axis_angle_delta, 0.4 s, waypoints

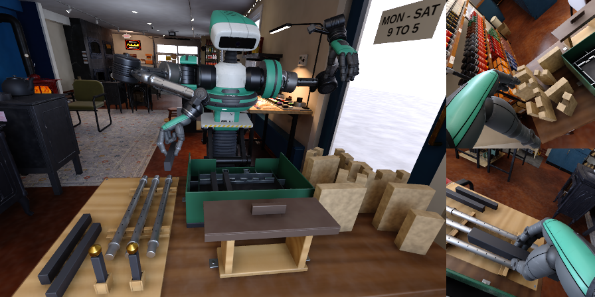R 463 -251 163, 31 -1 -95, -1 -100 1, 14, tips 15 33 124, 23 62 125, 7 62 125, -10 42 56, -22 42 51. L 353 362 426, 0 1 -100, -100 -1 0, 96, tips 15 12 123, 21 -106 124, 4 -106 125, -13 -107 122, -28 -104 102. Base. Camera 1130 -158 455, -92 12 -38, 11 99 4

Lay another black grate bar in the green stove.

right position: 1.9 15.4 1.1; rotation: 0.62 -0.11 0.78 0.8; gripper: 0.0; thumb: 0.3 2.4 -1.0; index: -0.2 -1.2 -0.4; middle: -0.1 -1.3 -0.6; ring: 0.0 0.0 0.0; little: 0.0 0.0 0.0
left position: -0.1 0.1 0.0; rotation: -0.96 -0.25 -0.14 0.1
base: 0.0 0.0 0.0
